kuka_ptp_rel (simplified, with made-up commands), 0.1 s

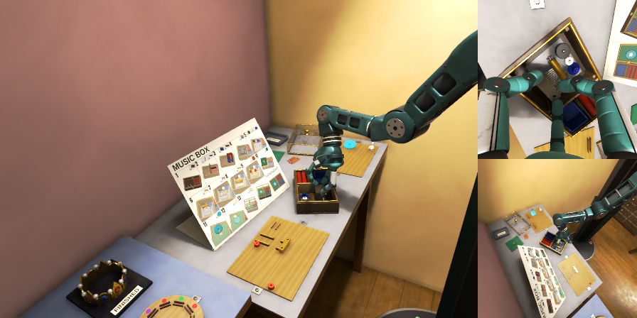R joints 71 27 60 21 -114 14, 282 -378 74, 26 -12 -96, 6 -99 14, 36, tips 0 -32 152, 9 5 145, -31 18 153. Torso joints 834. Base. Camera 727 496 734, -17 -86 -48, -96 25 -10

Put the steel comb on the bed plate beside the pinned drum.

PTP_REL {A1 0.03, A2 -0.09, A3 0.24, A4 0.01, A5 -0.13, A6 0.01}
GRIP(21.0)
